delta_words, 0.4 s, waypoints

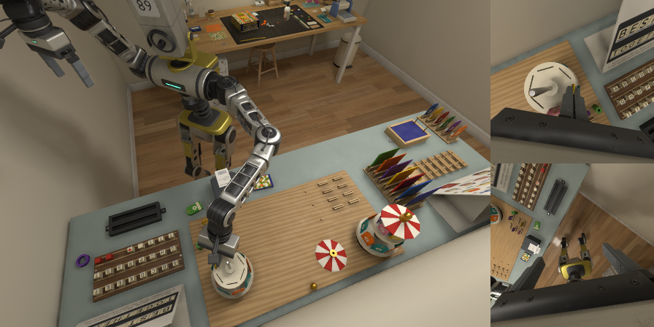R -493 356 556, 0 100 0, -90 0 44, 110. L -103 733 144, -14 91 -39, -94 0 34, 1. Base. Camera 921, -2 82 58, 100 2 0

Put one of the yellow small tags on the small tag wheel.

R right 0 L right 7 down 1 away 11 cw 19 close 1
